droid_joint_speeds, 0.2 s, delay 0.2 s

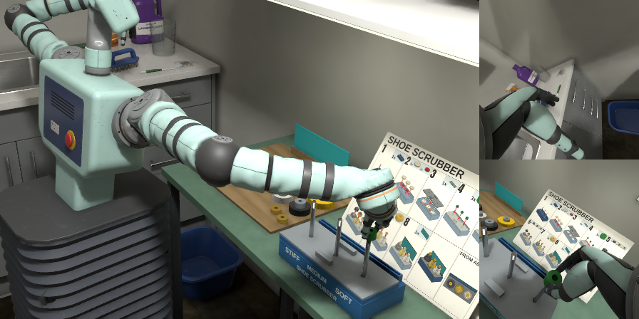R joints 133 128 -137 63 160 -80 -23, 319 -681 190, 1 29 -96, 100 -2 0, 12, tips 13 21 104, 13 54 105, 5 37 53. L joints 109 121 -76 126 119 -110 103, 380 449 343, 0 0 -100, -76 -64 0, 81, tips 13 10 103, 18 -89 104, 3 -90 105. Torso joints 220. Base. Camera -543 -1285 862, 57 69 -45, 78 -63 2

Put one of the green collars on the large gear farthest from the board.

[0.25, 0.16, -0.35, 0.15, -0.35, 0.45, 0.06, 1.00, 0.000, 0.000, 0.000, 0.000, 0.000, 0.000, 0.000, 0.000, 0.000, -0.01, -0.01, -0.02, 0.01, -0.03, 0.03, 0.00, 0.00, 0.000, 0.000, 0.000, 0.000, 0.000, 0.000, 0.000, 0.000, 0.000, 0.007, 0.000, 0.000, 0.00]
